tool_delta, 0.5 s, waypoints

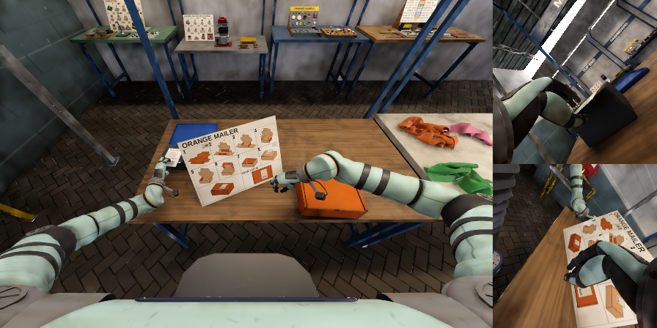R 126 547 306, -8 100 1, -97 -8 23, 6, tips 13 30 105, 18 49 105, 3 49 105. L -370 618 481, -6 62 78, 5 78 -62, 25, tips 13 -20 105, 18 -58 105, 3 -58 105. Base. Head 0 50. Camera 1497, 0 79 62, 100 0 0

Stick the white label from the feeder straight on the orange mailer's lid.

R500500500500500500501t500499500i500500500m500500500 L500500500500500500482t500491500i500510500m500510500 B500500500
